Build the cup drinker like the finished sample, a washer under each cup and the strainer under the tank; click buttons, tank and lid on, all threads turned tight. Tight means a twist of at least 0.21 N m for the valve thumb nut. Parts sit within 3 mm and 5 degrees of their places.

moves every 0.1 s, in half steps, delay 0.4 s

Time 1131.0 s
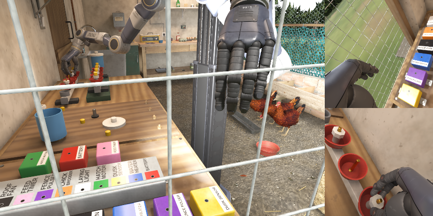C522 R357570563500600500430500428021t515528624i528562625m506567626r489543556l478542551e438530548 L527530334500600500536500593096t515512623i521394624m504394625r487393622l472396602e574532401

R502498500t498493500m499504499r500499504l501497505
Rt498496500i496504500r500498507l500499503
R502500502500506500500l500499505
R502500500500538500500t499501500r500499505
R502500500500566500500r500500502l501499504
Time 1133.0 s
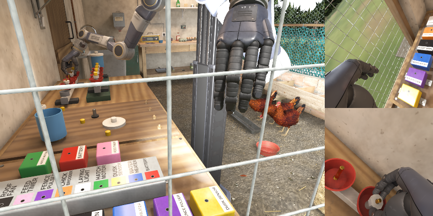C522 R357570563500600500408500461020t515529624i523565625m506564624r490540563l479539557e444537541 L527530335500600500536500593096t515512623i521394624m504394625r487393622l472396602e574532401

R500496500500556500500r500501497l500501498
R500496500500568502500i495478491m500480490l500501498
R498496500500568502500
R498496500500552502500
R500496502500532500500t513543476m498478489r500501499l500501499
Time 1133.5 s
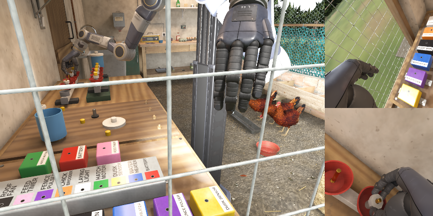C522 R357570563501600500402501481019t512529623i526563624m505564624r490540559l479540553e447539537 L527530334500600500536500593096t515512623i521394624m504394625r487393622l472396602e574532401

R500496504500522500500
R500496504500520500500t517543476i495481492r500501499
R502496502500520500500
R502496502502520500500t519544475m493477488r500501499
R502496502502518500500
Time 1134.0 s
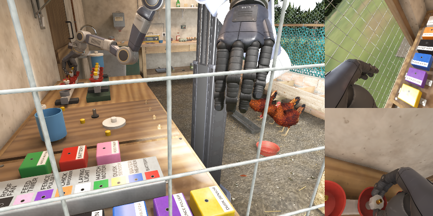C522 R356571563500600499403500522018t507529623i526561624m512565624r490541557l478542551e451542532 L527530334500600500536500593096t515512623i521394624m504394625r487393622l472396602e574532401

R502496502500518500500
R500496502500520502500t518544474i495480491m494476487
R500496502500520500500
R500496502500520500500t518545474m496477488
R500496502500520500500t516544474i495478490m500479489
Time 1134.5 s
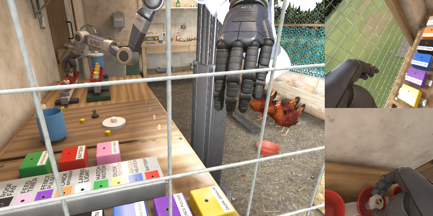C522 R357570563500600500408500539019t509529623i526562624m511565624r490542556l478542551e451542530 L527530334500600500536500593096t515512623i521394624m504394625r487393622l472396602e574532401

R500496500500520500500
R498496498500520500500
R498496498498520502500i491479490m495477488
R498496498498520502500
R498496498500520500500t517545474i491478490m494476487
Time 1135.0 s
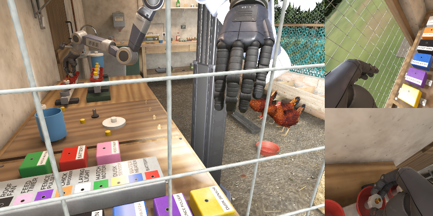C522 R357570564500600500416500555019t513529623i529562624m510565624r490542556l478542551e451542528 L527530335500600500536500593096t515512623i521394624m504394625r487393622l472396602e574532401

R498496498500518500500
R500496500500512500500
Rt515537482i497482493m499483492
R502496502500498500500t506513497i500494498m501494498
R502496502500492500500t500499500i501500500m502501500
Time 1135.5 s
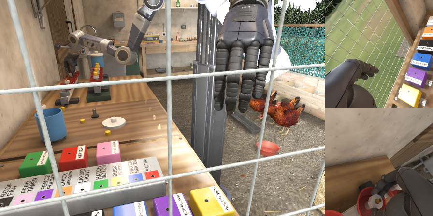C522 R357570563500600500427500568020t512529623i524563625m506565624r490542556l478542551e449541526 L527530334500600500536500593096t515512623i521394624m504394625r487393622l472396602e574532401

R500496502500490500500t500498500i500502500m501502500
R500498500500488500500t500498499i500503500m501503500
R502498500t501498499i500504500m500504500
Rt502493500i500507500m500507500r500500503l501498502
Rt503494501m500504501r500499504l501497503
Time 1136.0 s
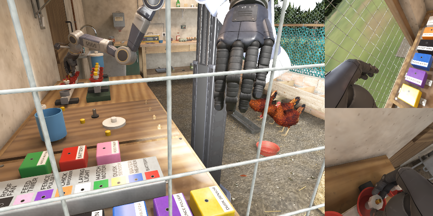C522 R356570563500600500424500565025t511526624i525565625m507566624r490542556l478542551e450541527 L527530334500600500536500593096t515512623i521394624m504394625r487393622l472396602e574532401

Rt502497501i499503500m500502501r500500505l500499504
Rt501501501r500500504l500499503
Rr500500504
R502494500t501501500i500501500r500500502l500500502
R502482500r500500502l501500502
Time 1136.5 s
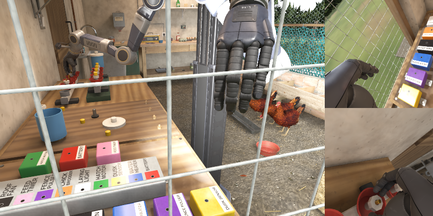C522 R356570563500600500422499563038t514519624i524572625m507572625r490542561l478539555e450541527 L527530334500600500536500593096t515512623i521394624m504394625r487393622l472396602e574532401

R502464502
R502448502r500499501l500500502
R502444502r500499501l500500502
R502448502
R502462502r500499501
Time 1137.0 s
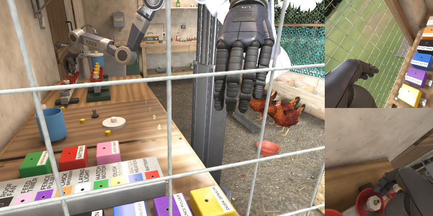C522 R357565563500600500422500563037t515521624i524573625m507572625r490542564l479539558e449541527 L527530334500600500536500593096t515512623i521394624m504394625r487393622l472396602e574532401

hold
hold
hold
R500498500
R498494496
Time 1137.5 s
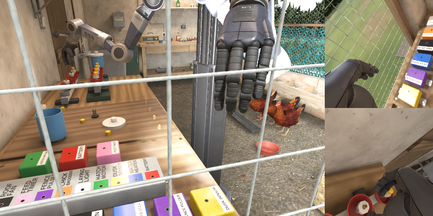C522 R357555563500600500422499563037t515521624i524573625m507572625r490540566l479539559e445538527 L527530334500600500536500593096t515512623i521394624m504394625r487393622l472396602e574532401

R495488489500498504500
R490480483501496506500e500500504
R487472474501494506500e499500512
R486466466501492508500e498498514
R483462458503490510500e498500514
R484460448503488512500e498500516
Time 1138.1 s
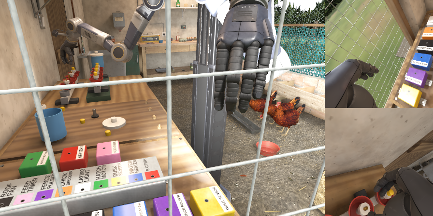C522 R354552560497600501421497561037t515521624i524573625m507572625r490540566l479539560e444538527 L527530334500600500536500593096t515512623i521394624m504394625r487393622l472396602e574532401

R485460436501486512500e500500518
R490462426501484512500e500498520
R496466417501482510500e497498522
R502472410501480508500e497496524
R509480404501478508500e497496526
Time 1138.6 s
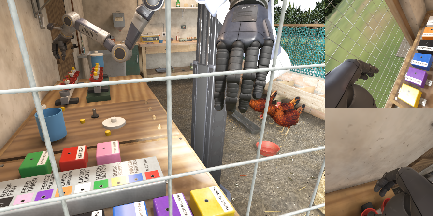C522 R350543547488599502416488553037t515521624i524573625m507572625r490540566l479539560e444538531 L527530334500600500536500593096t515512623i521394624m504394625r487393622l472396602e574532401

R519490402499478506500e499496526
R530500401500476502500e497496524
R540508402500476498500e497494524
R547518407500476496500e497492526
R554526414501476494500e499492524
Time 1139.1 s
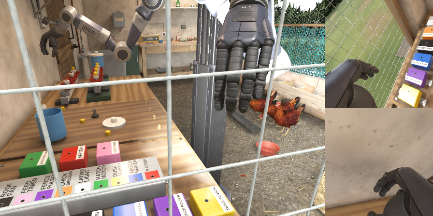C522 R351536522479598500409481536037t515521624i524573625m507572625r490540566l479539560e444537538 L527530334500600500536500593096t515512623i521394624m504394625r487393622l472396602e574532401

R561534423501478490500e499494522
R564540431501480488500e497494522
R565542441501480488500e498494520
R566542451503482488500e500494518
R563540463503484488500e500494516
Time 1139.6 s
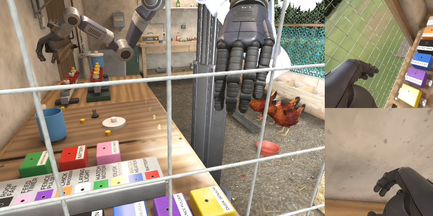C522 R366543494485599497402486513037t515521624i524573625m507572625r490540566l479539560e444536545 L527530334500600500536500593096t515512623i521394624m504394625r487393622l472396602e574532401

R558536470501488488500e498496514
R551530480501490490500e497496512
R542524485503492492500e497496508
R531518492503494492500e500496504
R519512496e500498502
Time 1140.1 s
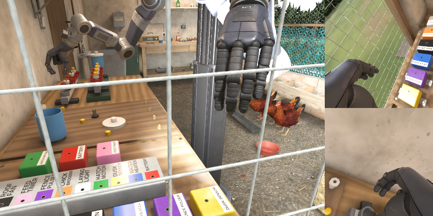C522 R382554483495600499400495499037t515521624i524573625m507572625r490540566l479539560e444534549 L527530334500600500536500593096t515512623i521394624m504394625r487393622l472396602e574532401

hold
hold
R502498502
hold
hold
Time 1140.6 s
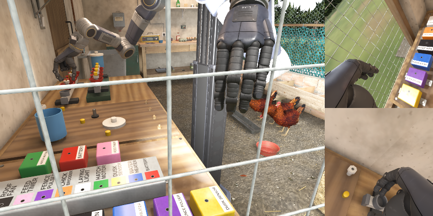C522 R389558480500600500400500495037t515521624i524573625m507572625r490540566l479539560e444534551 L527530334500600500536500593096t515512623i521394624m504394625r487393622l472396602e574532401

hold
hold
R502498504
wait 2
R489490493500488500500
R474486479500474500500
R454500462500462500500
R441520451498452500500
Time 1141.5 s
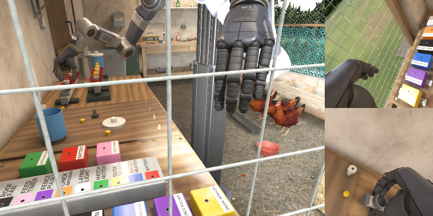C522 R389558480500600500400500494037t515521624i524573625m507572625r490540566l479539560e444534551 L527530334500600500536500593096t515512623i521394624m504394625r487393622l472396602e574532401

R436536446498448500500e465470490
R437546448498446500500e464468484
R445554453498448502500e469474476
R452556460498452502500
R467550474498462502500
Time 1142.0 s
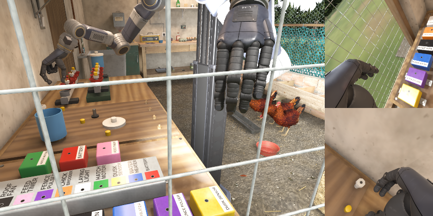C522 R376561470501600501409501459037t515521624i524573625m507572625r490540566l479539560e435527549 L527530334500600500536500593096t515512623i521394624m504394625r487393622l472396602e574532401

R481538488498474502500
R494522497498486502500
hold
hold
hold
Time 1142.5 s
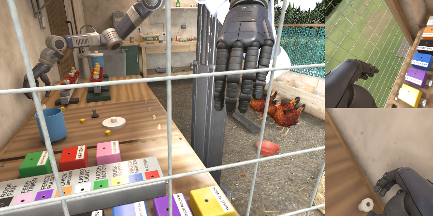C522 R365575460501600500432501426037t515521624i524573625m507572625r490540566l479539560e429522542 L527530334500600500536500593096t515512623i521394624m504394625r487393622l472396602e574532401

R502514502
R504530502500502500500
R504532502
R502528502t500504500i500497500m499496500
R502518502t500510500i500490500m499495500
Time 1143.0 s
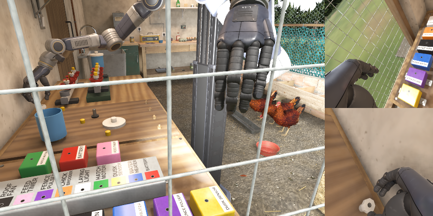C522 R365578460500600500433500426037t515521624i524573625m507572625r490540566l479539560e430523542 L527530334500600500536500593096t515512623i521394624m504394625r487393622l472396602e574532401

Rt500504500m500495500
R500500502t500504500i500496500m500495500
Rt500501500i500501500m500499500
Rt501508498i499500499m500499499r500500499l500500499
Rt501512497i499496499m500497498r500500497l501500497
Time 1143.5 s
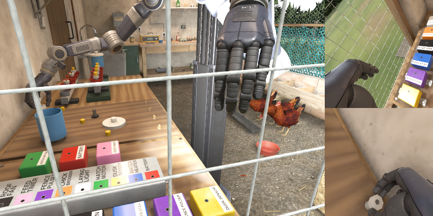C522 R365583460500600500432500426025t515526624i524565625m506567625r490540566l479539560e431525541 L527530334500600500536500593096t515512623i521394624m504394625r487393622l472396602e574532401

R502496502t501507499i499497500m500497499
R501476506500496500500t500506499i500496500m500496499r500500497l501501497
R500454514500492500500i500496499r500500497l501500497
R499436540500486500500t500508498i500495499m500494499l500500498e491478539
R500426568500480500500r500500497l500500498
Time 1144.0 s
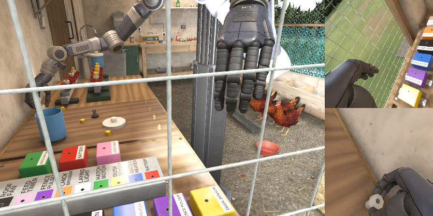C522 R365583460500600500432500426024t515528624i523566625m506568625r490540563l479539557e431525541 L527530334500600500536500593096t515512623i521394624m504394625r487393622l472396602e574532401

R499430599500474500500t501509498i499495499l500500498
R499438617500472500500t501511498m500494498r500501497l500501498
R497448627500472500500t501512497i499494498
R497458629500472498500t501513496m500493497r499501498l500501499e517480560
R497464631500472498500r499501499l500501499e514476554
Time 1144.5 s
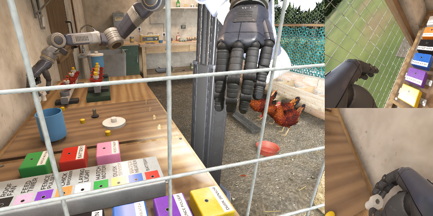C522 R365567474500600500445500417023t515528624i524565625m506567626r491540559l479539554e431521553 L527530334500600500536500593096t515512623i521394624m504394625r487393622l472396602e574532401

R497470633500472500500e513476546
R497478633500472500500e510474539
R497484633500472498500t501513497m499494498r500501499l500501499e503470530
R498490621500474498500e497470522
R498500602502478500500e494474513
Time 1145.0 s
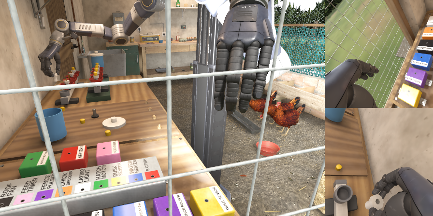C522 R363555509499600500468500405022t515528624i524565625m507566625r490541557l478541552e437516569 L527530334500600500536500593096t515512623i521394624m504394625r487393622l472396602e574532401

R499510574502484500500t501511497i499495499m500495498r500501500e493482505
R501516546500490500500t501509498i499496499m500496498e494492499
R502512520500494500500e494496497
R501502506502498500500
R502498500
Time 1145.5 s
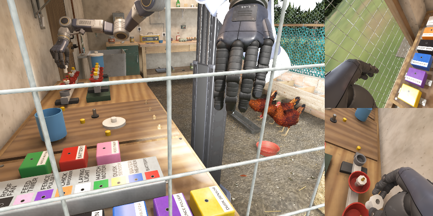C522 R363555539500600500490500401023t515528624i524565625m506567625r490543556l478542551e437510575 L527530335500600500536500593096t515512623i521394624m504394625r487393622l472396602e574532401

hold
hold
hold
hold
hold
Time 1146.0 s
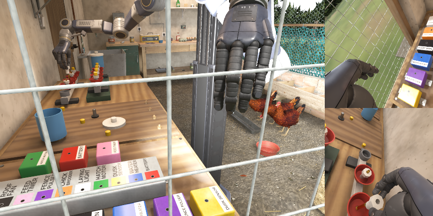C522 R363556541500600500492500400023t515528624i524565625m506567625r490543556l478542551e437509575 L527530334500600500536500593096t515512623i521394624m504394625r487393622l472396602e574532401

R502498498
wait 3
R504504500
R506508501
R506508501
R504506500
hold
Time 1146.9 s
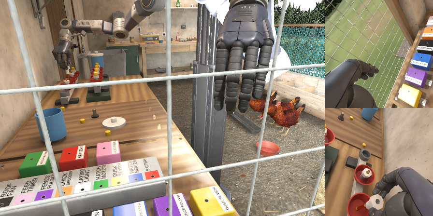C522 R363556541500600500492500400023t515528624i524565625m506567625r490543556l478542551e437509574 L527530334500600500536500593096t515512623i521394624m504394625r487393622l472396602e574532401

hold
hold
R504504500
R504510500
R502516502
R500522502
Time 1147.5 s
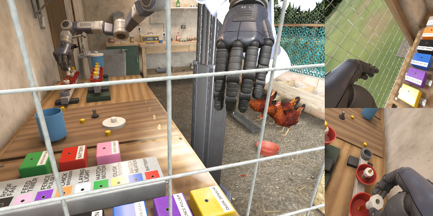C522 R363558540500600500492500400023t515528624i524565625m506567625r490543556l478542551e437510574 L527530334500600500536500593096t515512623i521394624m504394625r487393622l472396602e574532401

R500528500
R502532500
R502532500
R502530500
R502516500
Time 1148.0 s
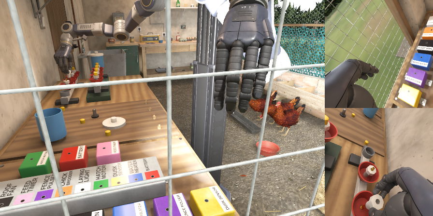C522 R363564541500600500492500400023t515528624i524565625m506567625r490543556l478542551e437512573 L527530334500600500536500593096t515512623i521394624m504394625r487393622l472396602e574532401

hold
Rt500510497i499495499m500496499
Rt500512497m500495499
R502502500500508500500t500513497i499494499
R502502502500546500500e543526525
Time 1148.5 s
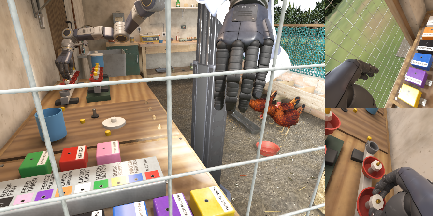C522 R363569541500600500492500400023t515528624i524565625m506566625r490543556l478542551e437514571 L527530334500600500536500593096t515512623i521394624m504394625r487393622l472396602e574532401

R502502502500588500500t501513497
R502502502500604500500i499494498
R500502502500600500500
R500502500500596502500e556540500
R500502500500596502500
R500502502500598502500
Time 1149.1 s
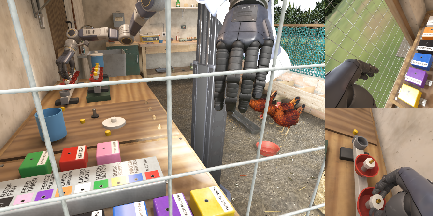C522 R363569541500600501450501413022t514529624i524565625m506567625r490543556l478542551e451523577 L527530334500600500536500593096t515512623i521394624m504394625r487393622l472396602e574532401

R500502502500600500500
R500500502500602500500t504512497m500494498
R500502504500608500500e468516448
R500502504500616500500
R502500504500620500500e426488441
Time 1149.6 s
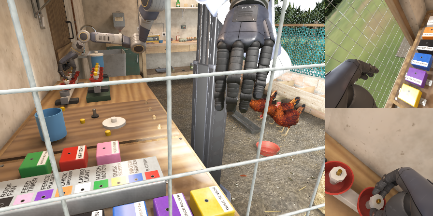C522 R363569540500600500401500486022t513528624i524565625m506567625r490543556l478542551e460533571 L527530334500600500536500593096t515512623i521394624m504394625r487393622l472396602e574532401

R502500504502620500500
R502502504502622500500
R502500502502620500500t501512497m500495499e414452424
R502500500500588500500t501506499i499497500m500498500
R504500502500540500500t501500500i500501500m500500499
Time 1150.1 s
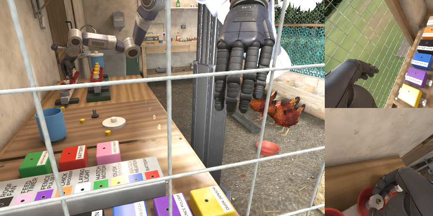C522 R363569540500600499438501578022t515528624i524565625m506566625r490543556l478542551e445533556 L527530334500600500536500593096t515512623i521394624m504394625r487393622l472396602e574532401

R504500502500480500500t501498500i500502500m500501500
R502500502500422500500t500497500i500503500m500503500
R502500504500390500500t500496500i500503500m500504500e572540571
R504498502500382500500t499495500i500505500m500505500r500499502l500499502
R502498500500382500500r500497504l500499503e581526566
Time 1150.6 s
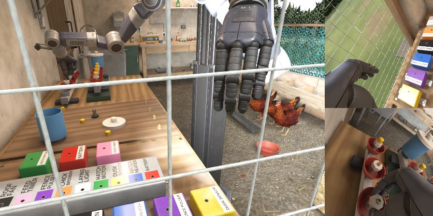C522 R363570540500600500499500600025t516526624i524566625m506567625r490543556l478542551e434527546 L526530334500600500536500593096t515512623i521394624m504394625r487393622l472396602e574532401

R500498498500382500500t500498500r500498506l501498506
R500498500500384500500i500501500r500499503l500499504e560502555
R500498502498390502500r500500502l500500503
R502498502498398502500r500500502l500500502e520472555
R502498502498402502500
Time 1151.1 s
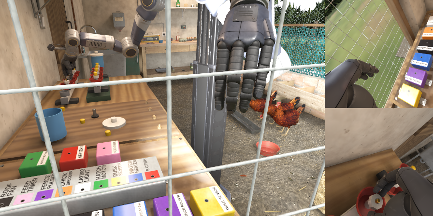C522 R363570540501600500412501547036t515521624i524572625m506573625r490540560l478540554e455535563 L527530335500600500536500593096t515512623i521394624m504394625r487393622l472396602e574532401

R500496504498404502500r500500502
R500496504498406500500r500500502l501500501
R500496502498406500500r500500502
R500498500498402500500t500505500i500495500m500495500r500500502l501499501
R500498502500396502500l500499501
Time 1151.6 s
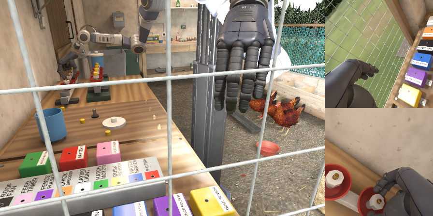C522 R363570540500600501412501453037t515521624i524572625m506573625r490540564l478540558e458528576 L527530334500600500536500593096t515512623i521394624m504394625r487393622l472396602e574532401

R500496500500400502500t500505500i500495500m500495500
R500494498498428502500t500505500i500495500m500495500
R502496500498464500500t500504500m500496500
R504498502500498500500t499503499i499500500m500500499
R502500502502530500500t499508498i499498499m500498499r500500498l500501498e528514521
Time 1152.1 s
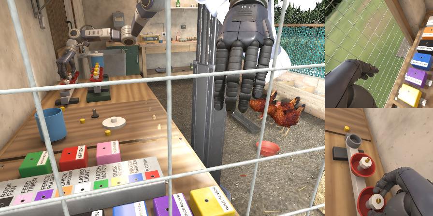C522 R363570541500600501476501403028t515525624i524568625m506568625r490540566l479539559e439515573 L527530335500600500536500593096t515512623i521394624m504394625r487393622l472396602e574532401

R502500502502570500500t500512496i499496498m500496498r500500497l501500497
R502500500500598500500t501512497i499495498m500495498r500500497l501501497
R502498500500604502500t502512497i499493498m500494498r500500497l501501497e587566514
R502498500500600502500r500500497
R502498500500598500500r500500497l500500498
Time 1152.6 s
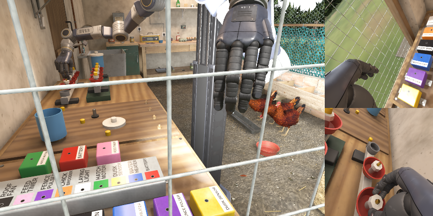C522 R363569541501600501474501404023t515528624i524566625m506566625r490540564l479539558e442516575 L527530335500600500536500593096t515512623i521394624m504394625r487393622l472396602e574532401

R502498500498596500500m500494498r500500497l500500498
R500498500500596500500
R502498500500600500500i499494499r500501497l500501498
R502498500500604500500
R500498500500610500500
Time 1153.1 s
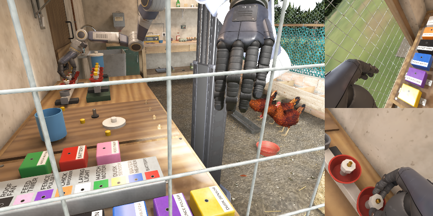C522 R363570541501600500410501456022t515528624i524565625m506566625r490540560l479540554e460531574 L527530334500600500536500593096t515512623i521394624m504394625r487393622l472396602e574532401

R500498500502616498500t503512497r499501499l500501499e434494446
R502498502502618498500
R502498502502620498500
R502498502500620498500r500501499e410456429
R502496500500614498500
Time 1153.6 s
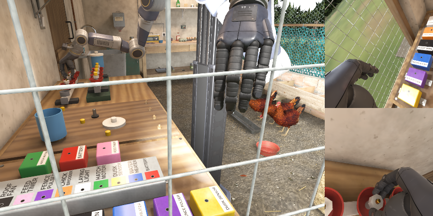C522 R363570540500600499414500550022t515528624i524565625m506565625r490541557l479541552e453536560 L527530334500600500536500593096t515512623i521394624m504394625r487393622l472396602e574532401

R502496500502576498500
hold
hold
hold
R502496500498502498500t502507498i500497499m500497499
